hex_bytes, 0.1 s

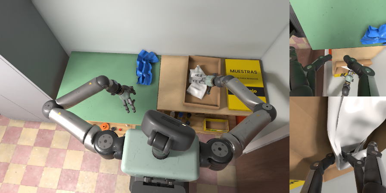R 374 1309 736, -16 84 51, -95 -28 17, 0, tips 0 -7 146, 23 86 142, 0 10 148, -23 78 145. L -150 1177 559, 44 89 12, 10 -18 98, 30, tips 0 25 145, 23 -102 129, 0 -23 146, -23 -100 132. Base. Camera 2150, -6 90 43, 100 6 0

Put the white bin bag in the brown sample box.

800800800800800800D318007868058008287E580087B80B8008417D2800800800800800800C36800800800800800800800800800800800800800800800
